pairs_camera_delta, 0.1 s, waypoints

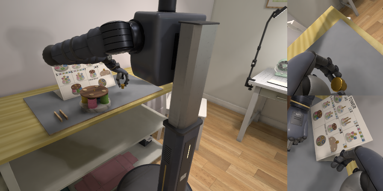R -53 -296 1250, -4 89 45, -99 3 -15, 54, tips 15 12 125, 24 81 125, 7 82 126, -10 40 66, -22 40 59. L -141 -72 1169, -4 89 45, -77 26 -58, 23, tips 15 -28 124, 24 -66 125, 6 -65 125, -10 -42 59, -22 -41 53. Base. Camera 550, 4 -89 -45

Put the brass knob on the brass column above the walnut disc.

R: position x=+0 y=+0 z=+0 rotation rx=+0.1 ry=+0.0 rz=+0.0 grip=+1 thumb thumb_x=+0 thumb_y=+0 thumb_z=+0 index index_x=+0 index_y=+0 index_z=+0 middle middle_x=+0 middle_y=-1 middle_z=+0 ring ring_x=+0 ring_y=+0 ring_z=+0 little little_x=+0 little_y=+0 little_z=+0 | L: position x=-57 y=-29 z=-82 rotation rx=+0.7 ry=-10.8 rz=-5.5 grip=-14 thumb thumb_x=+1 thumb_y=-7 thumb_z=-1 index index_x=-1 index_y=+4 index_z=-1 middle middle_x=+0 middle_y=+3 middle_z=-1 ring ring_x=+0 ring_y=+0 ring_z=+0 little little_x=+0 little_y=+0 little_z=-1 | base forward=+0 left=+0 turn_left=+0.0
